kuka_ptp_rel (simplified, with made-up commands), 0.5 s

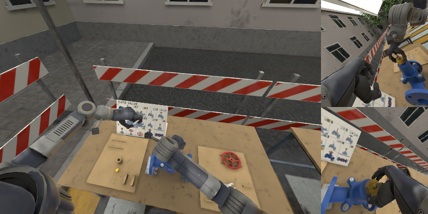R joints -1 27 -60 94 -14 -103 79, 430 2 1017, -1 0 -100, 91 -41 0, 48, tips 15 15 124, 24 77 125, 6 78 126, -10 42 56, -22 41 51. L joints 75 60 -88 87 120 -60 -74, 479 203 1122, 17 -42 -89, -33 83 -45, 13, tips 18 -27 107, 17 -67 107, 6 -43 74, -10 -40 66, -22 -39 59. Torso joints 775. Base. Camera 115 16 1639, 70 12 -70, 17 -99 0

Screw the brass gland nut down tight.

R: PTP_REL {A1 33.17, A2 -4.82, A3 -13.49, A4 8.71, A5 28.19, A6 29.42, A7 -65.53}
R: GRIP(56.9)
R: SET_thumb({thumb_x 0.0, thumb_y -2.3, thumb_z 0.0})
R: SET_index({index_x 0.0, index_y 3.1, index_z 0.0})
R: SET_middle({middle_x 0.0, middle_y 3.1, middle_z 0.0})
R: SET_ring({ring_x 0.6, ring_y -2.8, ring_z 5.9})
R: SET_little({little_x 0.6, little_y -2.2, little_z 5.2})
L: PTP_REL {A1 -0.21, A2 -0.07, A3 0.07, A4 -0.45, A5 0.10, A6 -0.13, A7 -0.24}
L: GRIP(13.4)
